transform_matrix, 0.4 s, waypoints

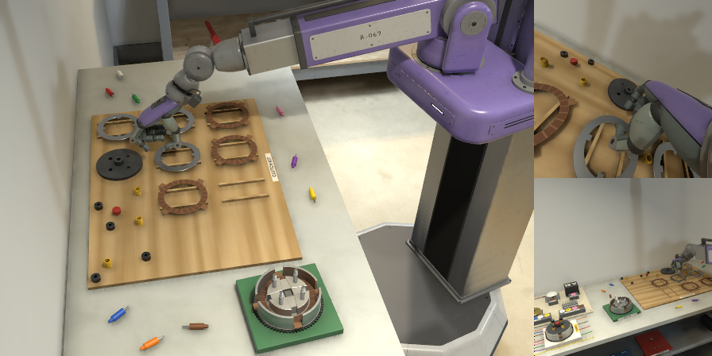R 702 -171 897, 7 21 -98, 95 -32 0, 15, tips 17 24 104, 17 71 105, 6 36 87, -8 31 78, -18 32 70. Base. Camera 977 974 1847, -32 -67 -67, -90 43 0
matrix: 0.317 0.946 0.071 0.702 0.922 -0.325 0.209 -0.171 0.221 -0.001 -0.975 0.897; gripper: 0.015; thumb: 0.017 0.024 0.104; index: 0.017 0.071 0.105; middle: 0.006 0.036 0.087; ring: -0.008 0.031 0.078; little: -0.018 0.032 0.070
base: 0.000 0.000 0.000

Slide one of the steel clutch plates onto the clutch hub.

matrix: 0.326 0.943 0.068 0.702 0.921 -0.333 0.201 -0.172 0.212 -0.003 -0.977 0.869; little: -0.017 0.033 0.071
